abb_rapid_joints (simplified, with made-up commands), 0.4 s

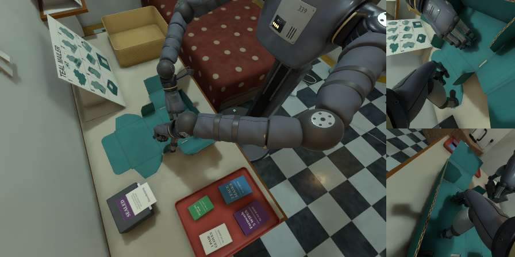R joints 53 34 -75 85 84 -49 -42, 518 -70 815, 3 1 -100, 18 98 1, 88, tips 11 -5 124, 20 97 125, 3 98 124, -12 99 122, -28 98 106. L joints 80 22 -102 69 93 -41 -54, 645 62 878, 38 20 -91, 0 98 21, 22, tips 17 -21 107, 17 -73 107, 6 -44 74, -10 -40 66, -22 -39 59. Torso joints 734. Camera 714 338 1513, -27 -39 -88, -85 52 3
T_ROB_R: MoveAbsJ [53.3,34.4,-75.3,84.8,84.4,-48.9,-41.8], v10, fine, tool0;
T_ROB_R: g_MoveTo 87.7;
T_ROB_R: Set_thumb [11.2,-5.1,123.7];
T_ROB_R: Set_index [19.9,97.1,125.4];
T_ROB_R: Set_middle [2.6,98.2,124.1];
T_ROB_R: Set_ring [-12.4,98.8,121.7];
T_ROB_R: Set_little [-27.8,97.6,105.8];
T_ROB_L: MoveAbsJ [80.4,22.0,-102.4,68.9,92.8,-40.6,-54.2], v10, fine, tool0;
T_ROB_L: g_MoveTo 22.1;
T_ROB_L: Set_thumb [16.8,-21.2,106.7];
T_ROB_L: Set_index [17.0,-72.9,107.3];
T_ROB_L: Set_middle [6.2,-43.6,74.4];
T_ROB_L: Set_ring [-9.8,-40.4,66.2];
T_ROB_L: Set_little [-21.7,-39.3,59.3];
Set_torso [733.9];

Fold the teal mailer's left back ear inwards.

T_ROB_R: MoveAbsJ [51.7,33.7,-75.8,82.2,85.6,-48.7,-44.8], v50, fine, tool0;
T_ROB_R: g_MoveTo 85.7;
T_ROB_R: Set_thumb [15.0,-3.0,124.2];
T_ROB_R: Set_index [20.8,97.5,125.5];
T_ROB_R: Set_middle [4.4,97.5,125.1];
T_ROB_R: Set_ring [-12.5,98.6,121.7];
T_ROB_R: Set_little [-28.1,99.8,105.1];
T_ROB_L: MoveAbsJ [77.1,20.3,-101.7,64.7,93.1,-39.4,-57.3], v80, fine, tool0;
T_ROB_L: g_MoveTo 16.2;
T_ROB_L: Set_thumb [17.3,-26.8,105.2];
T_ROB_L: Set_index [17.5,-67.6,106.2];
T_ROB_L: Set_middle [6.2,-43.6,73.4];
T_ROB_L: Set_ring [-9.8,-40.4,65.3];
T_ROB_L: Set_little [-20.6,-39.3,58.7];
Set_torso [732.5];
